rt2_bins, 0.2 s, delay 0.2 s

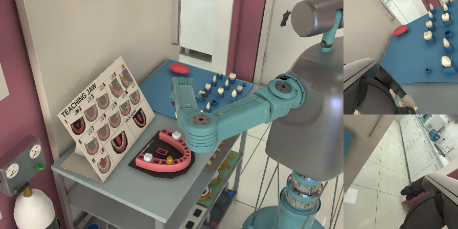R 400 -330 272, 0 0 -100, 98 -20 0, 96, tips 15 -12 123, 21 106 124, 4 106 125. L 431 330 123, 0 -1 -100, -88 48 0, 11, tips 15 -28 125, 15 -63 126, 7 -45 65. Base. Camera -495 1203 1133, 58 -52 -63, -67 -75 1

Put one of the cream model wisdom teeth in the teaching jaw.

0 128 128 128 128 128 128 0 128 128 128 128 128 128 128 128 128 123 161 128 127 128 99 255 128 128 128 128 128 128 128 128 128 128 128 128
